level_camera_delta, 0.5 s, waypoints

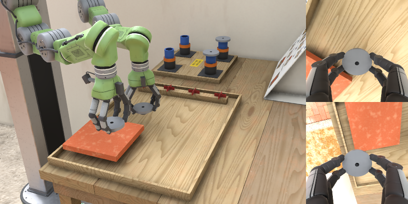R -147 546 943, 0 100 0, 56 0 83, 57, tips 19 -36 146, 18 37 147, -18 36 147, -18 -36 146. L -68 639 1206, 0 100 0, 98 0 21, 57, tips 19 37 146, 18 -36 146, -18 -38 146, -18 37 147. Base. Camera 1515, -2 46 89, 100 5 0

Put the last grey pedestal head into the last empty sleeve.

R551500563500483500485t500518496i501474494m501475494r501525494 L553408539501489500485t500483496i500525494m500526494r500474494 B500500500
